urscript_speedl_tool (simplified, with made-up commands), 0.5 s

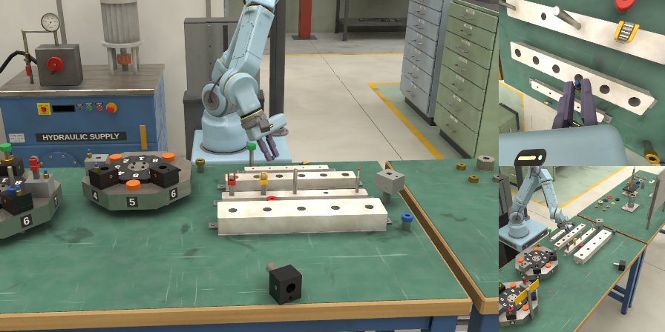R 52 554 1336, 42 88 -22, -82 26 -51, 11. Base. Camera 655, 0 40 92, 100 0 0

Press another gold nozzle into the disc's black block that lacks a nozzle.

speedl(in_tool([0.006, 0.209, -0.122, 0.08, 0.70, -0.35]), a=5)
rq_move(255)
set_base([0.000, 0.000, 0.000])
